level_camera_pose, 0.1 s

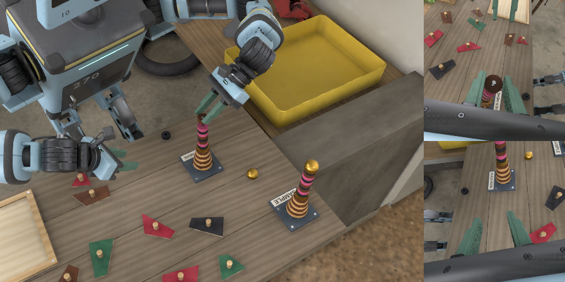R -205 846 617, 52 71 48, 68 0 -74, 41. L -13 800 731, -65 65 -40, -52 0 85, 28. Base. Camera 1033, 1 78 63, 100 -1 0
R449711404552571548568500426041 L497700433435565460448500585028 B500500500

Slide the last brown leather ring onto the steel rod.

L497701433436565459448502585019
